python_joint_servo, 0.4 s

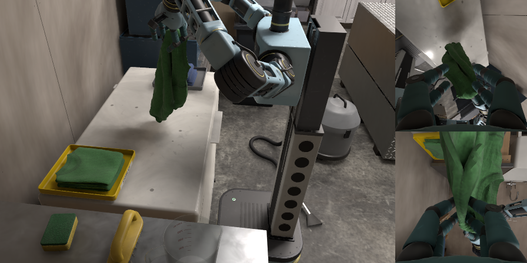R joints 121 48 -104 115 -35 27 50, 439 45 364, 16 91 -37, -99 14 -8, 0, tips 18 -6 132, 19 11 132, -19 9 133, -19 -7 132. L joints 135 63 -90 106 -54 92 25, 410 191 417, 27 -40 -88, 82 -39 43, 42, tips 19 29 131, 19 -29 131, -19 -30 131, -19 29 131. Torso joints 696. Base. Camera 193 1132 764, 10 -80 -59, -99 -13 1
right.servo_j([2.115, 0.835, -1.808, 2.011, -0.610, 0.467, 0.867])
right.gripper.move(0.000)
right.move_thumb(0.018, -0.006, 0.132)
right.move_index(0.019, 0.011, 0.132)
right.move_middle(-0.019, 0.009, 0.133)
right.move_ring(-0.019, -0.007, 0.132)
left.servo_j([2.359, 1.091, -1.575, 1.845, -0.945, 1.607, 0.434])
left.gripper.move(0.042)
left.move_thumb(0.019, 0.029, 0.131)
left.move_index(0.019, -0.029, 0.131)
left.move_middle(-0.019, -0.030, 0.131)
left.move_ring(-0.019, 0.029, 0.131)
torso.move(0.696)
base.move(0.000, 0.000, 0.000)

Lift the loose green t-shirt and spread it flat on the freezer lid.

right.servo_j([2.232, 0.841, -1.833, 1.983, -0.639, 0.590, 0.931])
right.move_thumb(0.018, 0.025, 0.110)
right.move_index(0.019, -0.033, 0.099)
right.move_middle(-0.019, -0.033, 0.098)
right.move_ring(-0.019, 0.034, 0.098)
left.servo_j([2.249, 1.300, -1.596, 1.937, -0.842, 1.484, 0.454])
